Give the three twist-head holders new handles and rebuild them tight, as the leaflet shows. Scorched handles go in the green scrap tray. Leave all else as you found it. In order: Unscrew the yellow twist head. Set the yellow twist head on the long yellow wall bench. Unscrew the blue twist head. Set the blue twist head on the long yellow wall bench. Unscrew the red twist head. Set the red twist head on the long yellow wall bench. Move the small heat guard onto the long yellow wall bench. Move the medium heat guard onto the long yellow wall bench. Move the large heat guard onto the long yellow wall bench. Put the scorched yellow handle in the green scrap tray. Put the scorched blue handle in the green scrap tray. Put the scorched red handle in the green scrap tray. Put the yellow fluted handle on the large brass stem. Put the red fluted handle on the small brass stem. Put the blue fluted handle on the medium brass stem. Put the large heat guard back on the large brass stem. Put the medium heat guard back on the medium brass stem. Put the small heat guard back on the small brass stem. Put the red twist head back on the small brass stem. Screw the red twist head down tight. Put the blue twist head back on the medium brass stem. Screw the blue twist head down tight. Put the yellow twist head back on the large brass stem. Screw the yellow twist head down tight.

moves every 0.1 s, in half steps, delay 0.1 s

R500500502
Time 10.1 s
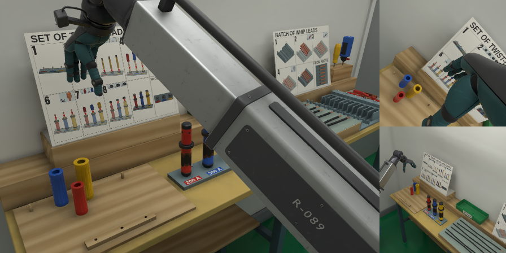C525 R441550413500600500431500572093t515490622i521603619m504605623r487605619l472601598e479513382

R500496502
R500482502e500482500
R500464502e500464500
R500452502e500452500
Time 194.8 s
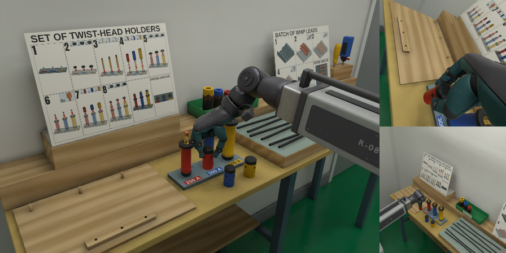C525 R511602435500600500401500515022t515526622i524561623m506564623r492528566l483531557e554558415

R473404540500496498500
R464430553500494500500
R454466564500492500500
R450494571500492500500
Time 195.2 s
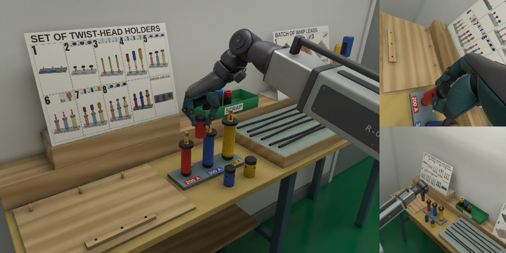C525 R505584444500600500401500511021t515526621i524561622m506564623r492528564l483531557e548541423

R457508560500494500500
R471508542500496502500
R485504522
R495502509500498500500
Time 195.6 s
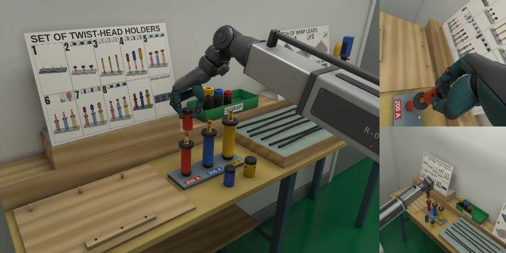C525 R497585454501600500400501507021t515526621i524561623m506564623r492528564l483531557e539540436

Rt501513496i498492498m500493497l501500500
hold
R500500500500500502500
R502506500503502506500i499492498m499493498
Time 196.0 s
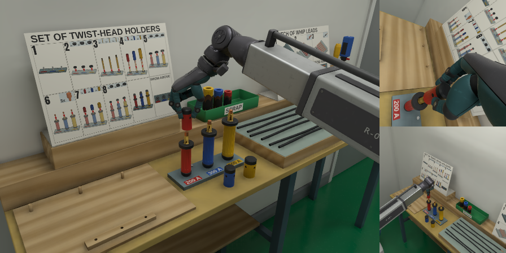C525 R496585455500600500400500506022t515526621i523561623m507564623r492528564l483531556e539540437

R504514498505502507500
R502526498505502505500
R500536500
R500540502
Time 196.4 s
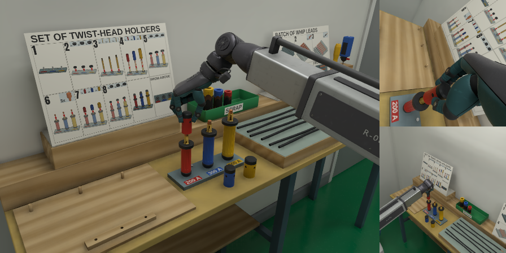C525 R497590454497600503400496508022t515526621i524561623m506564623r492528564l483531556e541546435

R500534502
R500520502
R500508500
Rt502515496
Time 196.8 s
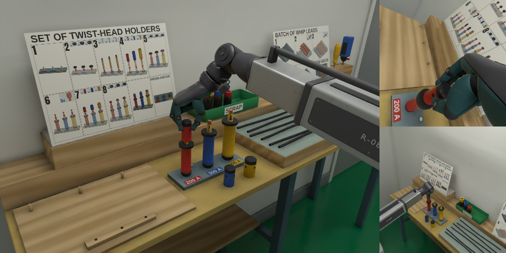C525 R497594454496600503400496508022t515526621i524561623m506564623r492528564l483531556e541550435

Rt502516495i498491497m500492496
R500502502500504500500t502519494i498489497m500490496
R500502502500526500500
R500502502500552500500
R500502502500572500500
